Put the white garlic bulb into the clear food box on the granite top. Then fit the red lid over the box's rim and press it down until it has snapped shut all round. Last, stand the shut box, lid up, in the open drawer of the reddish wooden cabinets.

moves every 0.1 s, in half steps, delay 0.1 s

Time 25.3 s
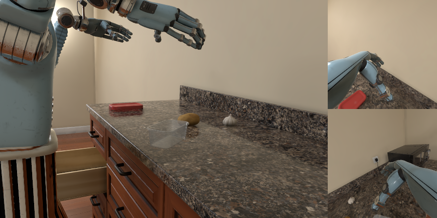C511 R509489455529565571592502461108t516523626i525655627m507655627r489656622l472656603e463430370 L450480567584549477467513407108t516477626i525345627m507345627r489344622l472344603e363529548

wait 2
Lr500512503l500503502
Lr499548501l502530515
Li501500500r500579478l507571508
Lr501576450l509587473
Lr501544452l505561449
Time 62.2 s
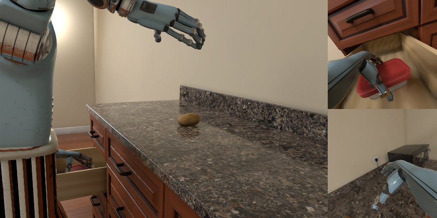C511 R509489455529565571592502461108t516523626i525655627m507655627r489656622l472656603e463430370 L395649576526593475425503434108t516476626i525346628m506346627r488345622l472343602e356562509

L499472498
L496446498l500501501
L489426495
L474422486
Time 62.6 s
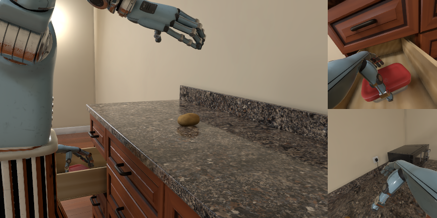C511 R509489455529565571592502461108t516523626i525655627m507655627r489656622l472656603e463430370 L394638576525593475425502434108t516476626i525346628m506346627r488345622l473345604e347561501

L462422480l500499499
L459418479
L466416485
L480418492
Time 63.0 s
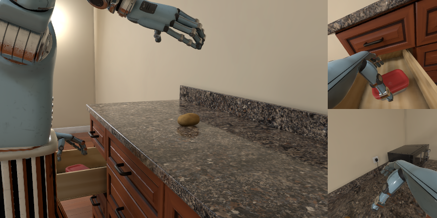C511 R509489455529565571592502461108t516523626i525655627m507655627r489656622l472656603e463430371 L386620572525594475425502433108t516476626i525346628m506346627r488345622l473346605e333554492

L493424497
L498442501
L500464500
L500484500
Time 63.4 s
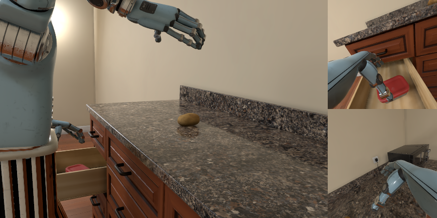C511 R509489455529565571592502461108t516523626i525655627m507655627r489656622l472656603e463430370 L385608571525593475425502434108t516476626i525346628m506346627r488345622l473346605e327549490

hold
hold
hold
hold
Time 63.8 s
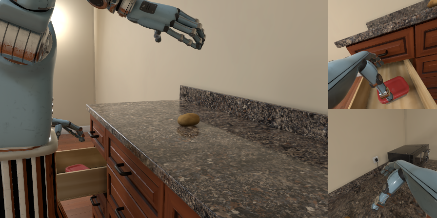C511 R509489455529565571592502461108t516523626i525655627m507655627r489656622l472656603e463430370 L385607571526593475425502434108t516476626i525346628m506346627r488345622l473346605e327549490

hold
hold
hold
L500500500
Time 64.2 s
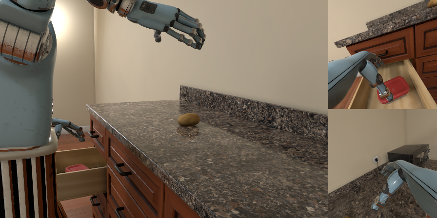C511 R509489455529565571592502461108t516523626i525655627m507655627r489656622l472656603e463430370 L385607571526593475425503434108t516476626i525346628m506346627r488345622l473346605e327549490

done
